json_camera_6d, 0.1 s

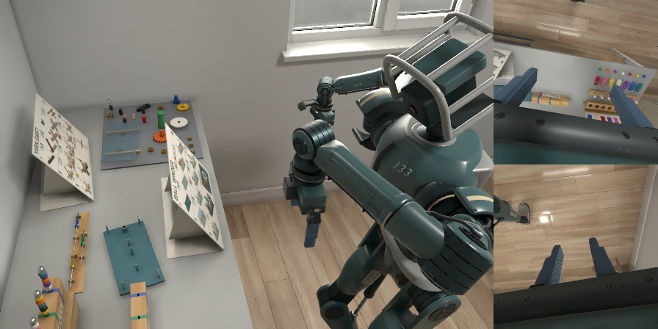R 284 -119 1771, -3 78 63, -34 -60 73, 40. L 117 117 948, -2 78 63, 15 62 -77, 110. Base. Camera 1932, 2 -78 -63
{"right": {"position": [0.284, -0.119, 1.771], "rotation": [-0.940, 0.194, -0.280, -0.340, -0.597, 0.727], "gripper": 0.040}, "left": {"position": [0.117, 0.117, 0.948], "rotation": [0.988, -0.082, 0.131, 0.154, 0.623, -0.767], "gripper": 0.110}, "base": [0.000, 0.000, 0.000]}

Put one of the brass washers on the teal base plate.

{"right": {"position": [0.284, -0.119, 1.771], "rotation": [-0.940, 0.193, -0.281, -0.340, -0.597, 0.727], "gripper": 0.040}, "left": {"position": [0.117, 0.117, 0.948], "rotation": [0.988, -0.083, 0.131, 0.154, 0.623, -0.767], "gripper": 0.110}, "base": [0.016, -0.034, 0.072]}
